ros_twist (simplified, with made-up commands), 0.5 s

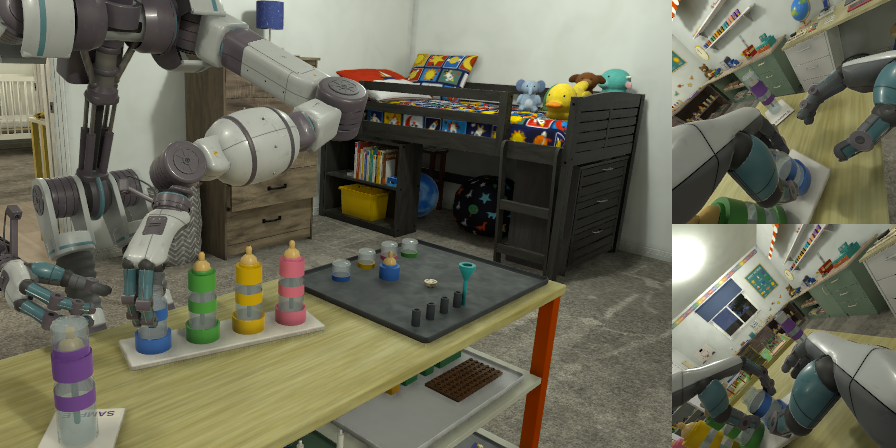R 505 -297 97, 64 73 -25, 75 -66 -1, 72, tips 22 12 153, 29 105 154, 6 104 154. L 568 -227 81, 0 0 -100, -65 76 1, 45, tips 22 -23 153, 30 -87 155, 6 -89 155. Base. Camera 1442 -705 509, -66 70 -27, 72 69 4

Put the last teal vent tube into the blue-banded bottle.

right_twist: {linear: {x: 0.000, y: 0.000, z: 0.000}, angular: {x: 0.00, y: 0.00, z: 0.00}}
right_gripper: {position: 0.072}
right_thumb: {thumb_x: 0.000, thumb_y: 0.000, thumb_z: 0.000}
right_index: {index_x: 0.000, index_y: 0.000, index_z: 0.000}
right_middle: {middle_x: 0.000, middle_y: 0.000, middle_z: 0.000}
left_twist: {linear: {x: 0.001, y: 0.005, z: 0.117}, angular: {x: 0.00, y: 0.00, z: 0.01}}
left_gripper: {position: 0.063}
left_thumb: {thumb_x: 0.000, thumb_y: 0.012, thumb_z: 0.000}
left_index: {index_x: 0.001, index_y: -0.025, index_z: 0.000}
left_middle: {middle_x: 0.000, middle_y: -0.023, middle_z: 0.000}
cmd_vel: {linear: {x: 0.000, y: 0.000}, angular: {z: 0.000}}
